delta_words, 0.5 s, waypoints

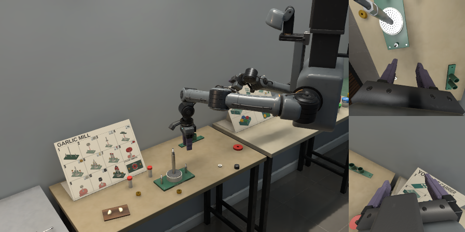R 302 779 2021, -48 58 65, 37 -54 75, 94. L 32 948 1632, 0 100 -1, -28 1 96, 50. Base. Camera 1919, -2 43 90, 100 4 0

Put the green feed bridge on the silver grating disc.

R right 0 L right 42 down 68 away 54 ccw 41 B500500500
